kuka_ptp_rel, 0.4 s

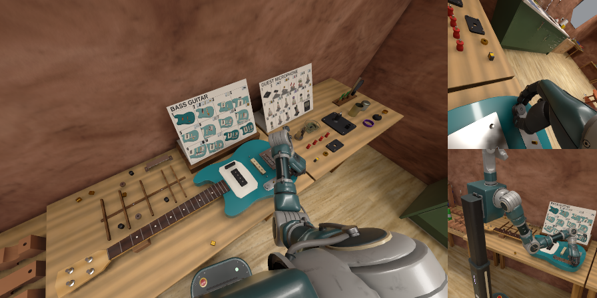R joints 15 12 20 80 -31 -107 98, 411 -450 72, 0 1 -100, -62 -78 -1, 31, tips 15 24 125, 24 69 125, 6 70 125, -10 40 66, -22 39 59. Torso joints 857. Base. Head -17 53. Camera 124 -26 770, 58 -18 -80, -30 -95 0

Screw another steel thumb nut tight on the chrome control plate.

PTP_REL {A1 -10.18, A2 4.19, A3 -4.65, A4 10.88, A5 8.62, A6 10.57, A7 -16.34}
GRIP(13.6)
SET_index({index_x 0.4, index_y -4.7, index_z 0.0})
SET_middle({middle_x 0.1, middle_y -10.2, middle_z -0.2})
SET_base({forward -0.3, left 0.2, turn_left 0.01})
